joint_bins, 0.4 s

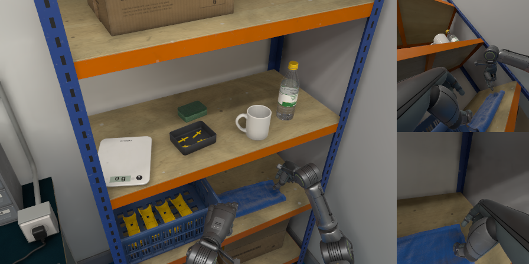R joints 66 51 85 33 -108 57, 770 -492 603, 32 27 -91, 70 -71 3, 28, tips 18 24 148, 18 88 149, 8 52 88, -12 48 79, -26 47 71. L joints 79 -10 106 23 -91 8, 624 -178 713, 46 -54 -70, -45 54 -71, 25, tips 18 -26 148, 18 -86 149, 7 -52 89, -12 -48 79, -25 -46 71. Torso joints 31. Camera -6 252 1682, 71 -34 -62, -45 -89 -2

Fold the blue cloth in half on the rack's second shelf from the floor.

128 127 128 131 131 121 62 128 128 128 128 128 128 128 128 128 128 128 128 128 128 128 128 128 128 128 128 128 55 128 128 128 128 128 128 128 128 128 128 128 128 128 128 128 128
